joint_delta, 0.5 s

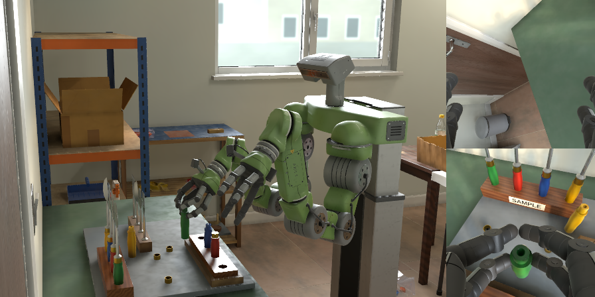R joints -35 -2 77 68 26 -114 137, 572 89 188, 73 27 -63, 35 -94 0, 0, tips 18 -10 143, 18 6 143, -18 17 146, -18 -17 146. L joints 32 24 76 64 117 157 141, 543 469 321, 66 33 -68, -29 -72 -63, 126, tips 18 74 147, 18 -74 147, -18 -74 147, -18 74 147. Torso joints 534. Base. Camera 922 1658 745, -28 -93 -22, -96 29 1

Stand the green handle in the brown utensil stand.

R479556487444625533375501t500500500i500500499m500489496r500510496 L500500501500500500500500 B500500500
